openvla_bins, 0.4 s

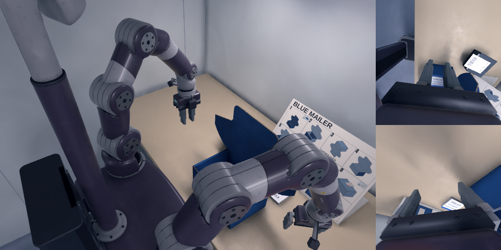R 375 334 896, 3 58 81, -99 -10 11, 94. L -2 -25 1103, 2 76 65, 85 -35 39, 28. Base. Camera 951, -3 -75 -66

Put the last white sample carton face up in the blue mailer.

153 130 147 141 94 95 254 128 128 128 128 128 128 76 128 128 128
